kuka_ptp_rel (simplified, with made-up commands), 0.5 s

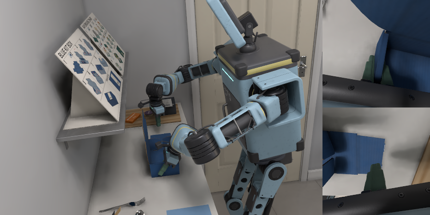R joints 66 47 -66 107 68 -97 38, 425 -251 954, 1 -4 -100, 29 -96 4, 0. L joints 88 28 -113 112 -146 71 -79, 450 100 897, 56 -2 -83, -2 -100 0, 9. Torso joints 516. Base. Camera 456 1231 1759, -4 -90 -43, -99 9 -11

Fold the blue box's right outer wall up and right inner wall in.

R: PTP_REL {A1 -5.08, A2 2.01, A3 -0.29, A4 -3.57, A5 -5.28, A6 3.13, A7 10.98}
L: GRIP(6.7)
